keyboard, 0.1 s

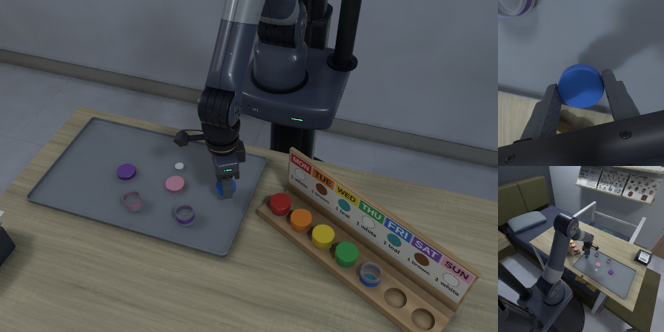R -64 815 692, 0 100 -1, -22 1 98, 45. Base. Camera 871, -1 74 68, 100 1 0

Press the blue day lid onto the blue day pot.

> x8
